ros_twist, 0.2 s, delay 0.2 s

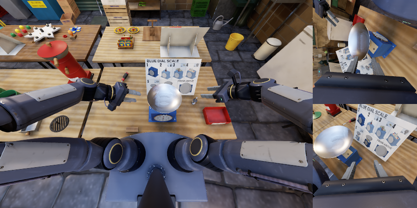R 361 -275 316, 48 47 -74, 71 -71 0, 54. L 327 107 321, 26 -72 -65, -34 56 -75, 40. Base. Head 0 62. Camera 36 0 788, 47 0 -88, 0 -100 0

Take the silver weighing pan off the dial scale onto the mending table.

right_twist: {linear: {x: 0.000, y: 0.000, z: 0.000}, angular: {x: 0.00, y: 0.00, z: 0.00}}
right_gripper: {position: 0.054}
left_twist: {linear: {x: 0.005, y: -0.025, z: -0.026}, angular: {x: 0.11, y: -0.06, z: -0.20}}
left_gripper: {position: 0.040}
cmd_vel: {linear: {x: 0.000, y: 0.000}, angular: {z: 0.00}}
head: {pan: 0.00, tilt: 0.00}
